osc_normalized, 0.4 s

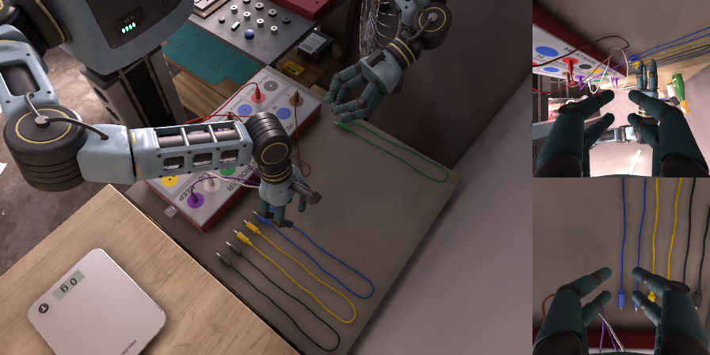R 562 -80 62, 21 1 -98, 3 -100 0, 26, tips 19 -20 131, 19 22 131, -19 23 131, -19 -23 131. L 532 121 180, -30 -81 -50, 89 -42 15, 18, tips 19 17 131, 19 -17 131, -19 -17 131, -19 17 131. Base. Camera 745 -328 751, -34 35 -87, 77 64 -4

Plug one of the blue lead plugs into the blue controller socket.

[0.002, 0.005, -0.122, 0.000, 0.000, 0.000, 0.85, 0.000, 0.029, -0.009, 0.000, -0.032, -0.012, 0.000, -0.025, -0.012, 0.000, 0.025, -0.012, 0.000, 0.000, 0.000, 0.000, 0.000, 0.000, 0.69, 0.000, 0.000, 0.000, 0.000, 0.000, 0.000, 0.000, 0.000, 0.000, 0.000, 0.000, 0.000, 0.000, 0.000, 0.000]
